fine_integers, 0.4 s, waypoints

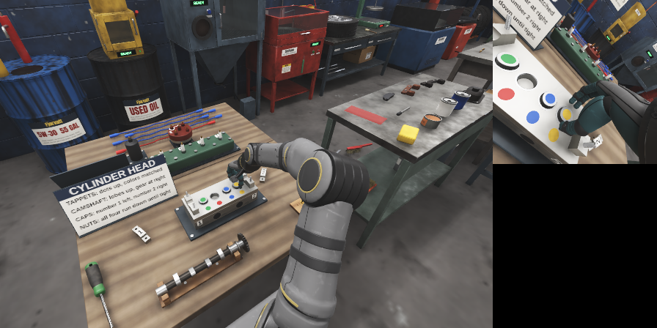R 538 -188 91, 0 0 -100, 100 1 0, 36, tips 13 15 105, 20 64 106, 6 63 106. Base. Camera 11 112 696, 64 -41 -65, -54 -84 0
53847,-18761,9077,-22105,-22226,-1,3636,1258,1464,10466,2009,6371,10552,568,6349,10551,0,0,0

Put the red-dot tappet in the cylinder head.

53803,-18778,15999,-22118,-22228,6,3647,1268,1460,10467,2005,6378,10550,564,6357,10547,-14,-2,-1
